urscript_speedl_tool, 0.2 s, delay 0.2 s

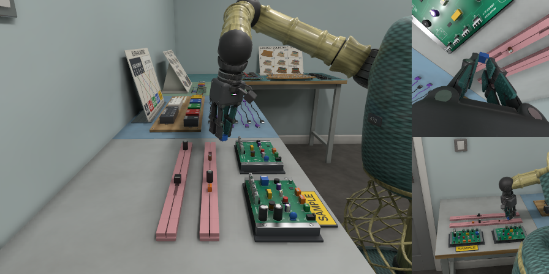R 39 242 785, -14 97 19, -81 -1 -58, 19. Camera 327, 0 32 95, 100 1 0

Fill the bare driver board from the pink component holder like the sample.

speedl(in_tool([-0.023, -0.105, 0.009, 0.51, -0.01, 2.02]), a=5)
rq_move(255)
